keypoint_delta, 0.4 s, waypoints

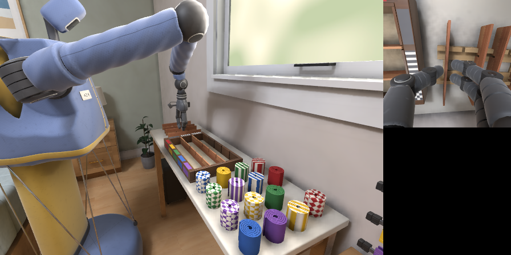R -69 349 1092, -2 100 6, -32 -7 95, 13, tips 0 -18 177, 15 17 178, -15 17 178. Base. Camera 434, -1 31 95, 100 3 0

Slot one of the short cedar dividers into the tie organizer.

R514535505500501500500501500t500500500i500499500m500500500 B500500500
